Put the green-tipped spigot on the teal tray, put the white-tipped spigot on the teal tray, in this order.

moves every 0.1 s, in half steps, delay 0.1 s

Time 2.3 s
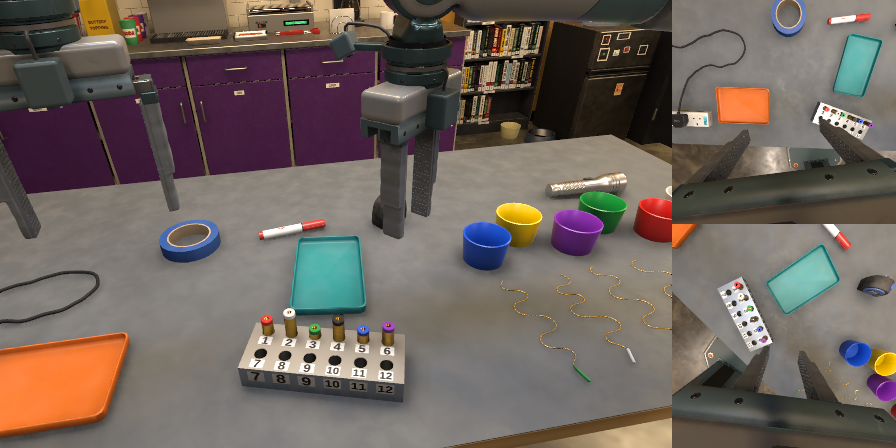C532 R517575370500600500561500579052e603511370 L435560354500600500594500534128e391505283

R402548465501456502500
R404552465501456502500
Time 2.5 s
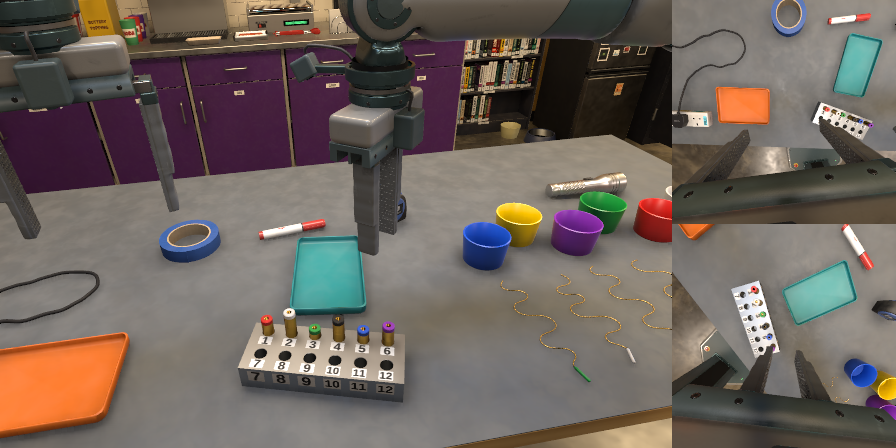C532 R507579366501600499549500587040e594514371 L435560354500600500594500534128e391505283

R413560468501456502500
R423566471501458502500
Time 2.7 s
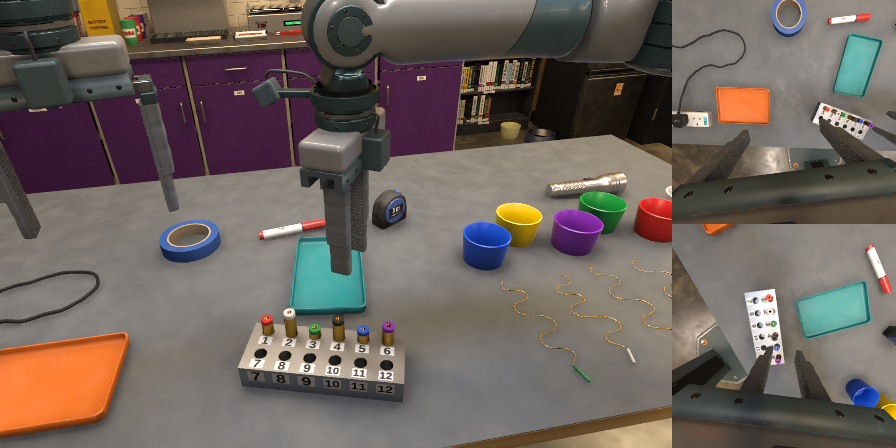C532 R498584364501600499537500593040e585517371 L435560354500600500594500534128e391505283

R444564479501464502500e441540494
R466556486501474502500e463530496
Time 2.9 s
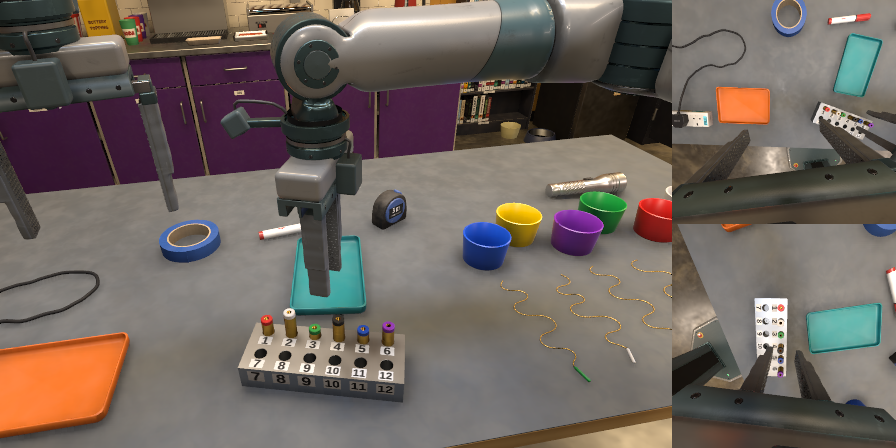C532 R491590361501600499524500597040e577521370 L435560354500600500594500534128e391505283

R487538494501484502500
R497520497501492502500
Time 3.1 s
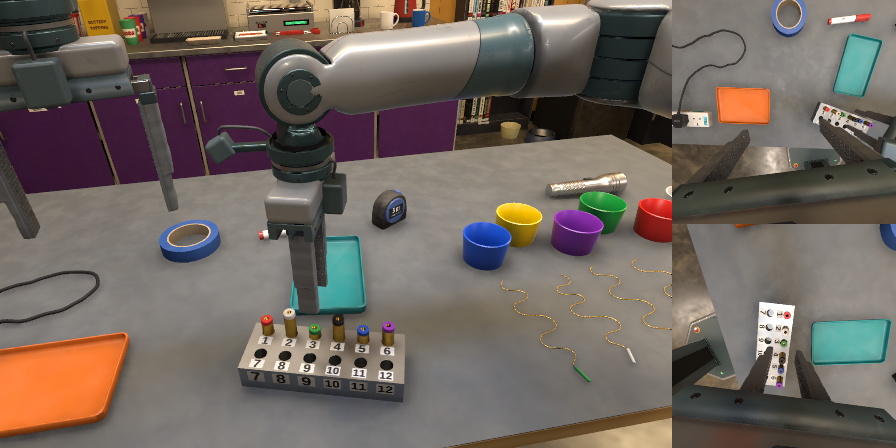C532 R488595360500600500516500599040e573523370 L435560354500600500594500534128e391504283

hold
hold
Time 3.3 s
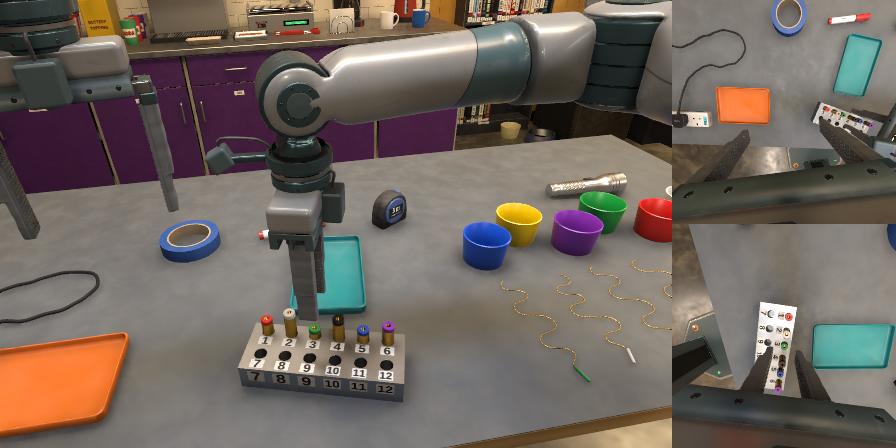C532 R488597360500600500514500599040e573525370 L435560354500600500594500534128e391505282

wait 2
R504498499
R505496496
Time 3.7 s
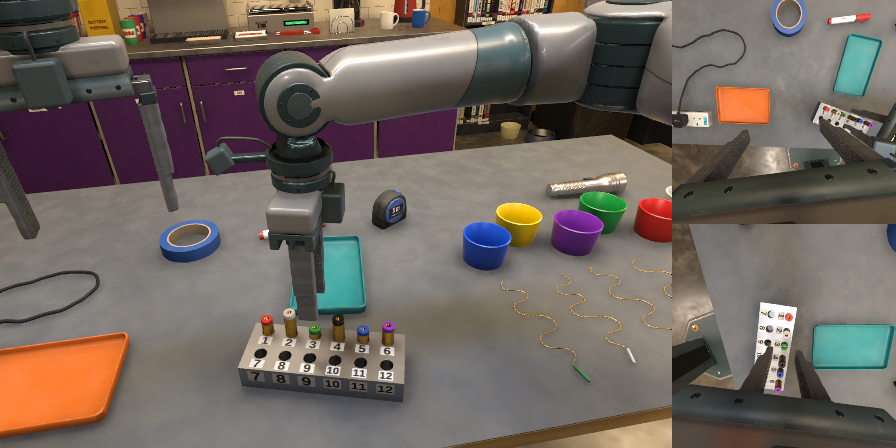C532 R488597360500600500514500599040e573525370 L435560354500600500594500534128e391505282

hold
hold
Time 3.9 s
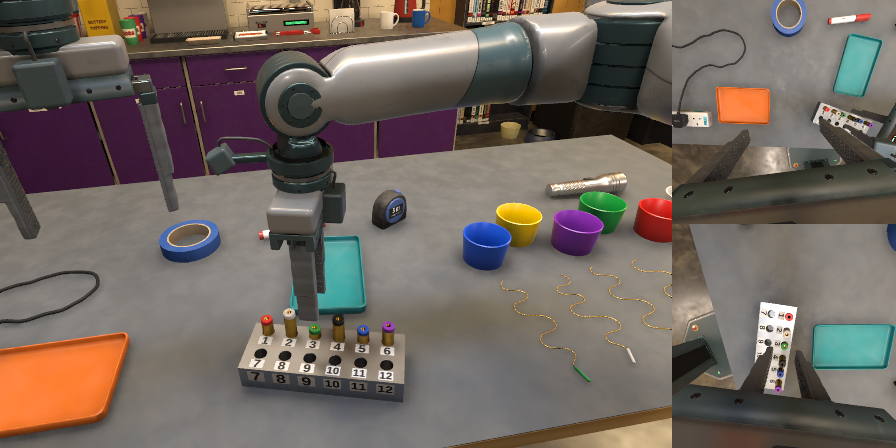C532 R488597360500600500514500599040e573525370 L435560354500600500594500534128e391505282

hold
R502502499
R503514501
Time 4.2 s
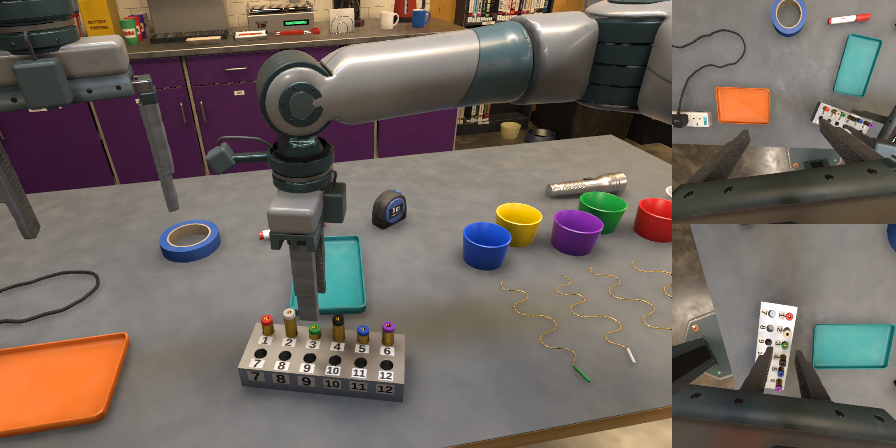C532 R488597360500600500514500599040e573525370 L435560354500600500594500534128e391505283

R503532501
R502550499
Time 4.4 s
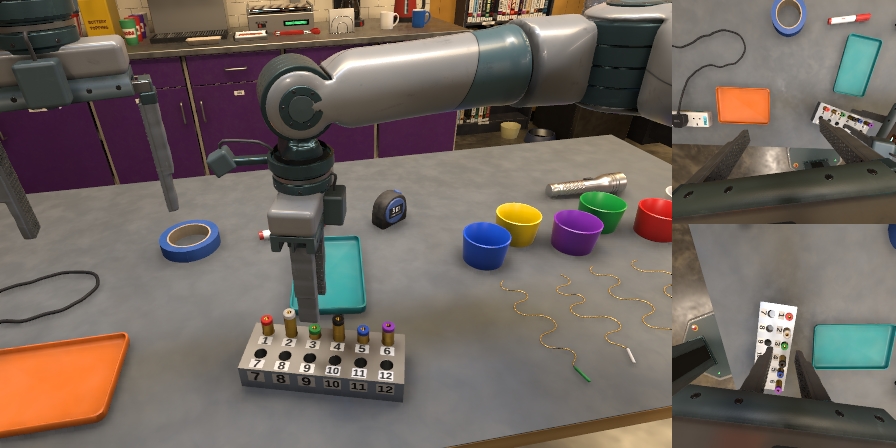C532 R488599360500600500514500599040e573525370 L435560354500600500594500534128e391505283

R500560500
R501554497
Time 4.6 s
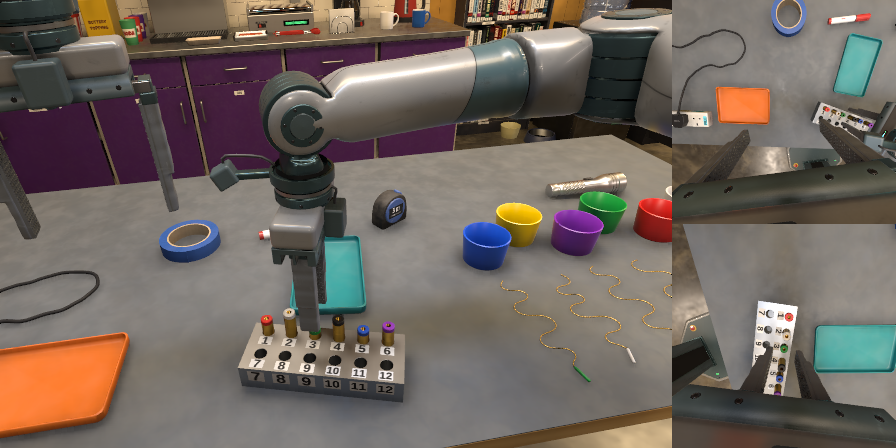C532 R488603360500600500514500599040e573528370 L435560354500600500594500534128e391505283

R502538499
R502520499
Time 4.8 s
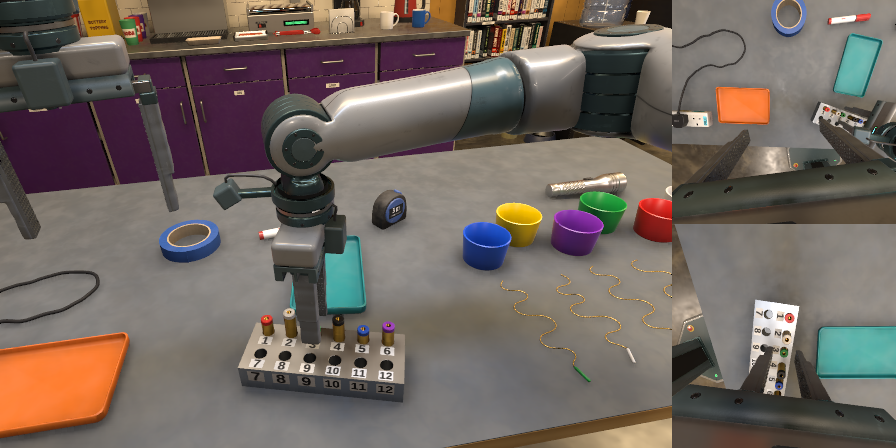C532 R488609360500600500514500599040e572532369 L435560354500600500594500534128e391505283

R502506499
hold
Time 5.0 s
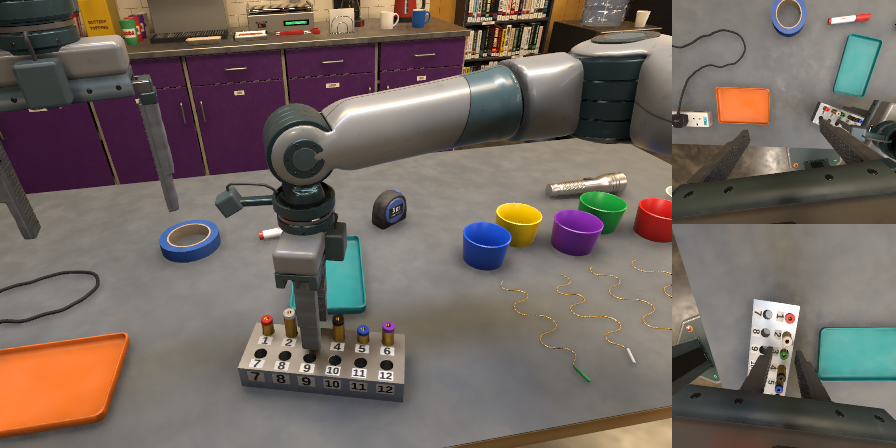C532 R488610360500600500514500599040e572533369 L435560354500600500594500534128e391505283

R503498497500500500460
R502498499
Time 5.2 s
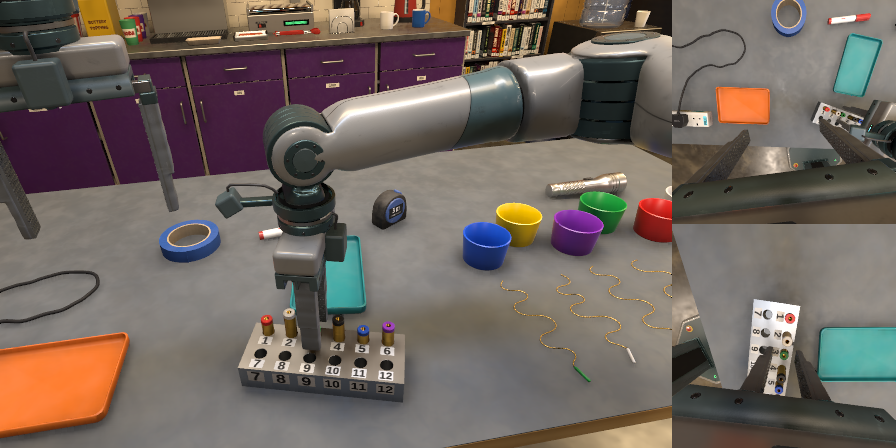C532 R488610360500600500514500599038e572533369 L435560354500600500594500534128e391505282

hold
R502498499
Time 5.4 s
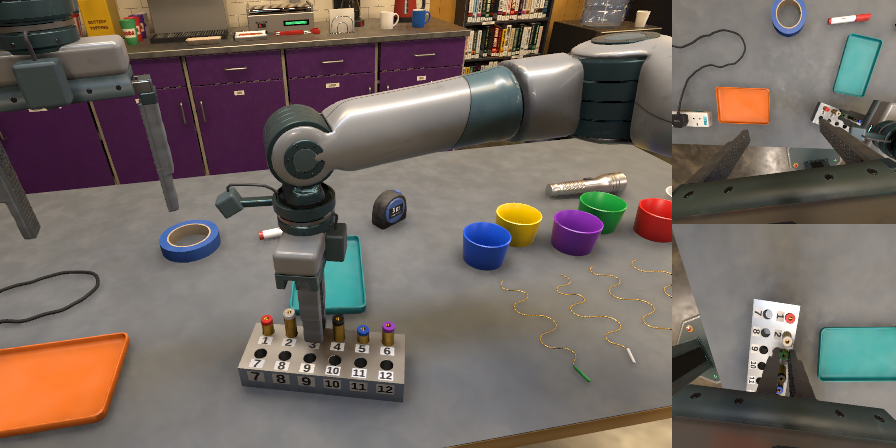C532 R488610360500600499514500599015e572533369 L435560354500600500594500534128e391505282

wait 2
R502482499
R502466499
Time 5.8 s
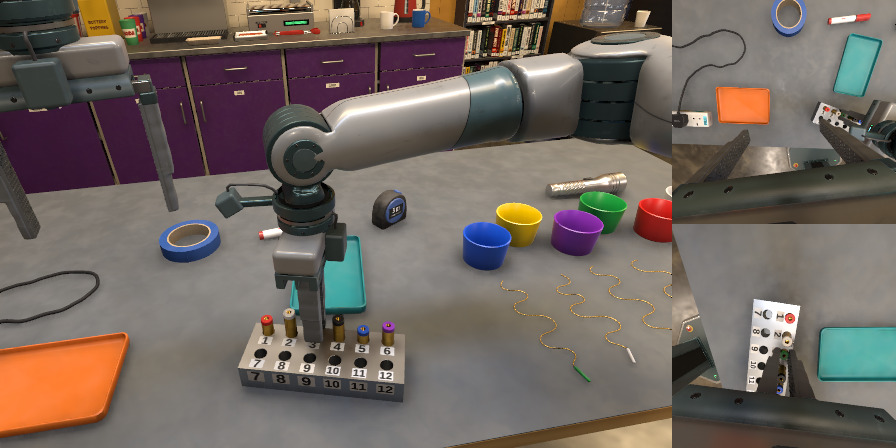C532 R488610360500600499514501599015e572533369 L435560354500600500594500534128e391505282

R502444499
R504432505
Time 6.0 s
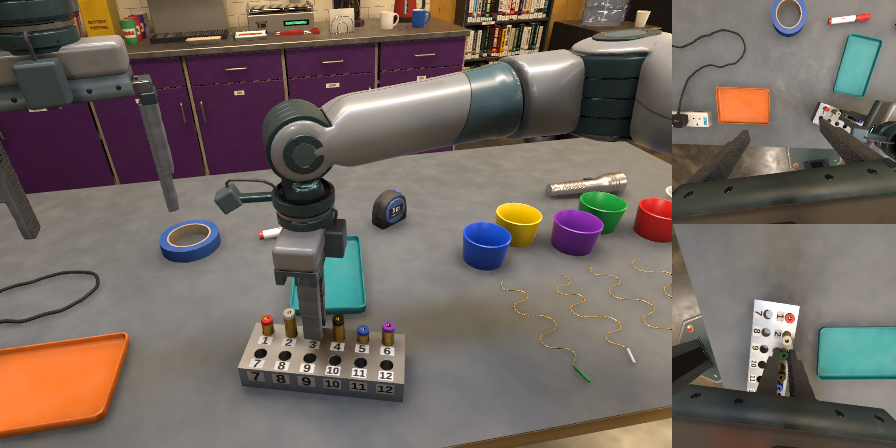C532 R488608360500600499514501599015e573532369 L435560354500600500594500534128e391505282

R504430532e505456503
R507436565
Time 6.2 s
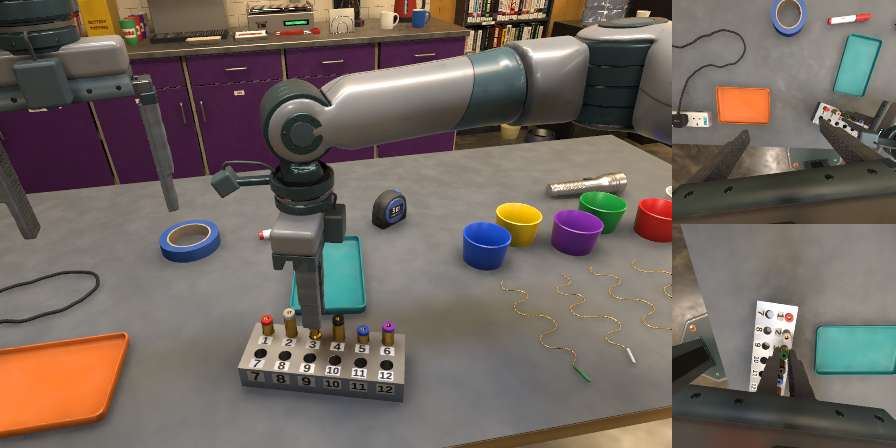C532 R488602360500600499514501599015e573529370 L435560354500600500594500534128e391505282

R508458594
R510478611 L502498499
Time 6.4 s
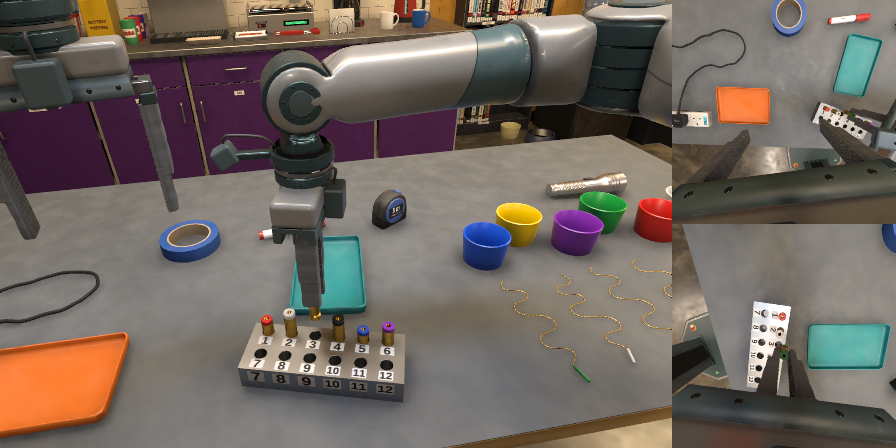C532 R489596365500600500514500599015e574525370 L435560354500600500594500534128e391505282

R510492619
R511498621
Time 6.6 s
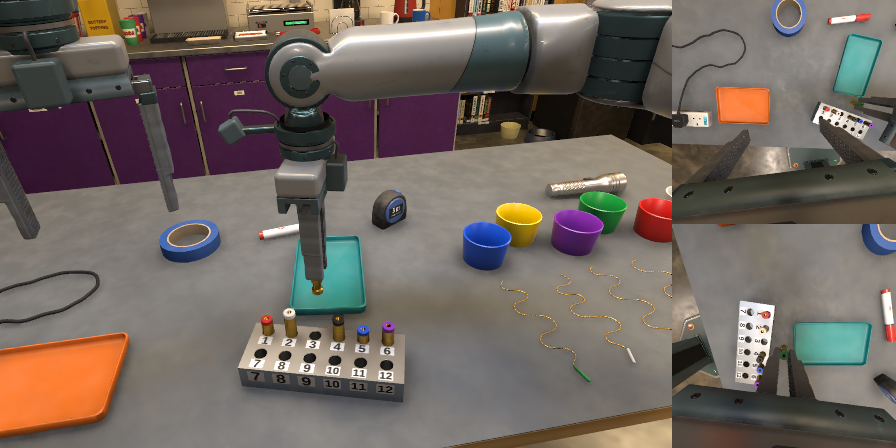C532 R489594375500600499514501599015e574524370 L435560354500600500594500534128e391505283

R510504619e480506498
R509514615e471506495
